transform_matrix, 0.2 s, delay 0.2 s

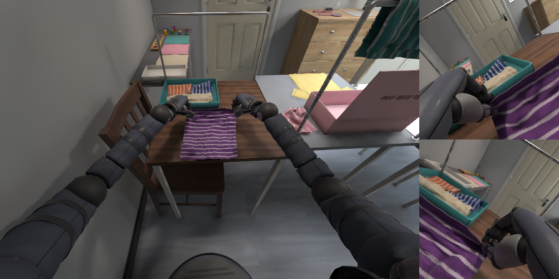R 750 -172 863, 45 23 -86, 86 13 49, 0, tips 16 44 122, 20 57 124, 4 54 124, -12 53 122, -27 55 110. L 757 51 862, 43 -26 -86, -85 19 -48, 0, tips 14 -42 126, 21 -51 126, 4 -49 126, -13 -47 121, -27 -49 110. Base. Head -4 48. Camera 129 -6 1348, 67 -5 -74, -7 -100 0
right matrix: -0.227 0.863 0.451 0.750 0.964 0.133 0.230 -0.172 0.138 0.487 -0.863 0.863; gripper: 0.000; thumb: 0.016 0.044 0.122; index: 0.020 0.057 0.124; middle: 0.004 0.054 0.124; ring: -0.012 0.053 0.122; little: -0.027 0.055 0.110
left matrix: -0.288 -0.854 0.434 0.757 -0.948 0.190 -0.256 0.051 0.136 -0.485 -0.864 0.862; gripper: 0.000; thumb: 0.014 -0.042 0.126; index: 0.021 -0.051 0.126; middle: 0.004 -0.049 0.126; ring: -0.013 -0.047 0.121; little: -0.027 -0.049 0.110
base: 0.000 0.000 0.000
head: -0.071 0.838

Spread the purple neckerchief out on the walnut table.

right matrix: -0.228 0.859 0.458 0.777 0.964 0.134 0.229 -0.174 0.136 0.494 -0.859 0.847; thumb: 0.017 0.049 0.120; index: 0.020 0.052 0.123; middle: 0.004 0.054 0.123
left matrix: -0.289 -0.850 0.440 0.785 -0.947 0.185 -0.264 0.050 0.143 -0.493 -0.858 0.846; thumb: 0.017 -0.061 0.119; index: 0.020 -0.039 0.121; middle: 0.005 -0.043 0.123; ring: -0.013 -0.048 0.121; little: -0.027 -0.048 0.110
